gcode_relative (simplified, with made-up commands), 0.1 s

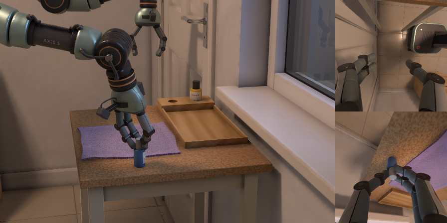R 447 -582 63, 24 17 -96, -57 82 0, 9, tips 0 -12 147, 12 15 147, -12 13 148. L 583 99 134, -6 -14 -99, -100 0 6, 64, tips 0 41 146, 12 -40 147, -12 -40 147. Base. Camera 265 -1769 510, 19 93 -30, 98 -20 0

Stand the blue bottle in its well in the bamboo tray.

T1 G91 G1 X0.0 Y0.0 Z0.0 A0.0 B0.0 C0.0 S0.0
T1 M100 (thumb) 0.0 4.5 -0.6
T1 M100 (index) 0.0 2.4 -0.7
T1 M100 (middle) 0.0 -4.6 -0.5
T2 G91 G1 X0.0 Y0.0 Z0.0 A0.0 B0.0 C0.0 S64.5
